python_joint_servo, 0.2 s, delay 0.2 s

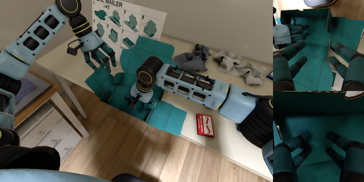R joints 76 -1 -89 78 77 -77 -3, 426 134 802, 3 20 -98, 13 97 20, 30, tips 19 -23 131, 19 24 131, -19 23 131, -19 -23 131. L joints 53 60 -33 98 98 -106 -63, 454 282 946, -7 -40 -91, 12 91 -41, 50, tips 19 33 131, 19 -33 131, -19 -33 131, -19 32 131. Torso joints 611. Base. Head 20 52. Camera 120 27 1304, 58 21 -79, 34 -94 0
right.servo_j([1.334, -0.017, -1.559, 1.366, 1.341, -1.337, -0.052])
right.gripper.move(0.030)
right.move_thumb(0.019, -0.023, 0.131)
right.move_index(0.019, 0.024, 0.131)
right.move_middle(-0.019, 0.023, 0.131)
right.move_ring(-0.019, -0.023, 0.131)
left.servo_j([0.927, 1.041, -0.582, 1.705, 1.712, -1.856, -1.107])
left.gripper.move(0.050)
left.move_thumb(0.019, 0.033, 0.131)
left.move_index(0.019, -0.033, 0.131)
left.move_middle(-0.019, -0.033, 0.131)
left.move_ring(-0.019, 0.032, 0.131)
torso.move(0.611)
base.move(0.000, 0.000, 0.000)
head.move(0.351, 0.907)

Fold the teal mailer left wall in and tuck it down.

right.servo_j([1.315, -0.011, -1.568, 1.361, 1.333, -1.311, -0.061])
right.gripper.move(0.038)
right.move_thumb(0.019, -0.031, 0.132)
right.move_index(0.019, 0.023, 0.131)
right.move_ring(-0.019, -0.029, 0.134)
left.servo_j([1.294, 0.759, -1.022, 1.303, 1.518, -1.975, -1.176])
left.move_ring(-0.019, 0.033, 0.131)
torso.move(0.609)
